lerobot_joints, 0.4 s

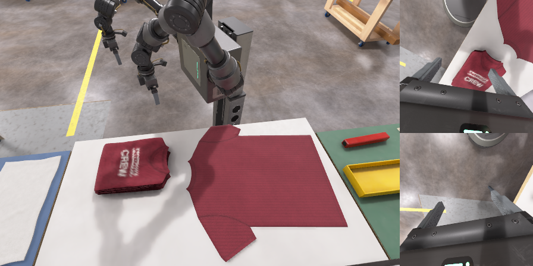R joints 140 45 -130 115 -75 29 151, 458 -362 288, 0 0 -100, 0 100 0, 110. L joints 154 7 -130 126 -31 37 -154, 376 92 318, 0 0 -100, 0 100 0, 110. Torso joints 711. Base. Camera 484 857 956, -25 -56 -79, -90 44 -3
{"right_j1.pos": 139.8, "right_j2.pos": 45.3, "right_j3.pos": -129.8, "right_j4.pos": 114.5, "right_j5.pos": -75.4, "right_j6.pos": 29.4, "right_j7.pos": 151.0, "right_grip.pos": 100, "left_j1.pos": 153.6, "left_j2.pos": 7.3, "left_j3.pos": -129.6, "left_j4.pos": 125.9, "left_j5.pos": -31.5, "left_j6.pos": 37.3, "left_j7.pos": -154.3, "left_grip.pos": 100, "t1.pos": 711.1, "forward.pos": 0.0, "left.pos": 0.0, "turn_left.pos": 0.0}

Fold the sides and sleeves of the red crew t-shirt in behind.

{"right_j1.pos": 140.3, "right_j2.pos": 45.8, "right_j3.pos": -129.7, "right_j4.pos": 115.4, "right_j5.pos": -75.6, "right_j6.pos": 29.4, "right_j7.pos": 151.5, "right_grip.pos": 100, "left_j1.pos": 154.1, "left_j2.pos": 7.5, "left_j3.pos": -129.2, "left_j4.pos": 126.5, "left_j5.pos": -31.4, "left_j6.pos": 37.1, "left_j7.pos": -153.7, "left_grip.pos": 100, "t1.pos": 711.1, "forward.pos": -45.1, "left.pos": 0.0, "turn_left.pos": 0.0}
